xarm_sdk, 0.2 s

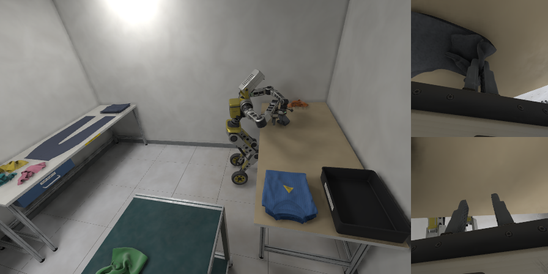R 286 -282 932, 0 0 -100, -4 -100 0, 42. L 406 -126 851, -14 -18 -97, -61 -76 23, 6. Base. Camera -172 -1970 1913, -11 84 -54, 99 5 -13
right.set_servo_cartesian([286.4, -281.6, 931.5, -179.8, 0.2, -2.1])
right.set_gripper_position(328)
left.set_servo_cartesian([406.2, -125.9, 851.4, 166.5, -0.2, -38.9])
left.set_gripper_position(47)
base.move(0.0, 0.0, 0.0)

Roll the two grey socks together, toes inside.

right.set_servo_cartesian([286.6, -281.3, 931.5, -179.8, 0.2, -2.1])
left.set_servo_cartesian([410.1, -121.9, 853.9, 159.1, 0.0, -40.7])
base.move(0.0, 0.1, 0.0)
